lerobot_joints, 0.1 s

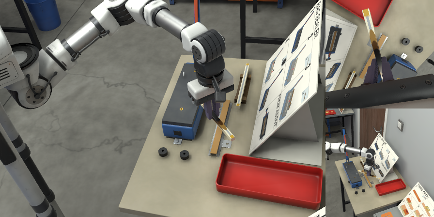R joints -8 109 87 92 71 93 9, 642 -343 128, 0 1 -100, -100 7 0, 11. Torso joints 566. Base. Camera 224 -1037 941, 27 67 -69, 86 -48 -14
{"j1.pos": -7.7, "j2.pos": 109.1, "j3.pos": 86.8, "j4.pos": 92.3, "j5.pos": 70.6, "j6.pos": 92.8, "j7.pos": 8.5, "grip.pos": 10, "t1.pos": 565.9, "forward.pos": 0.0, "left.pos": 0.0, "turn_left.pos": 0.0}

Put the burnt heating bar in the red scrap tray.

{"j1.pos": 1.9, "j2.pos": 109.9, "j3.pos": 90.5, "j4.pos": 82.9, "j5.pos": 70.4, "j6.pos": 92.4, "j7.pos": -4.6, "grip.pos": 0, "t1.pos": 565.9, "forward.pos": 0.1, "left.pos": 0.2, "turn_left.pos": 0.0}
